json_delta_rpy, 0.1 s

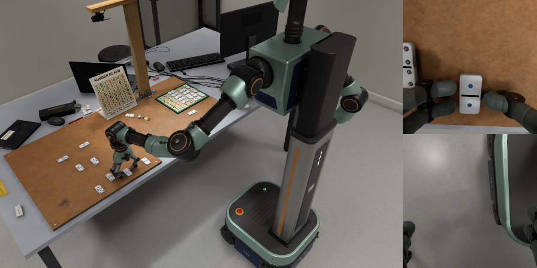R 2 -309 447, 0 0 -100, 9 100 0, 126, tips 0 -75 146, 12 74 147, -12 74 147. L 407 610 756, 0 0 -100, -1 -100 0, 27, tips 0 23 130, 12 -22 131, -12 -22 131. Base. Camera -555 1026 1793, 57 -51 -64, -69 -73 -3

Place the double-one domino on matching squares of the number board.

{"left": {"grip": 0.19, "thumb": {"thumb_x": 0.0, "thumb_y": -3.6, "thumb_z": 0.0}, "index": {"index_x": 0.0, "index_y": 3.0, "index_z": 0.0}, "middle": {"middle_x": 0.0, "middle_y": 3.0, "middle_z": 0.0}}}
